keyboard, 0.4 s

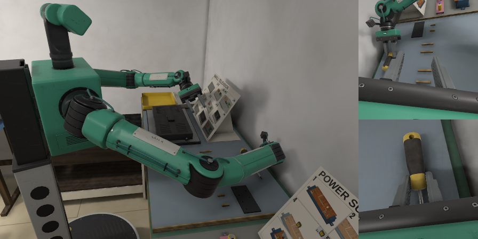R 348 654 893, -12 70 70, 99 0 17, 26. L 101 446 1027, 37 42 -83, -90 39 -20, 49. Base. Camera 684, 1 45 89, 100 -3 0

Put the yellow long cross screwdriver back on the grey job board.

R> f6 x26 L> a1
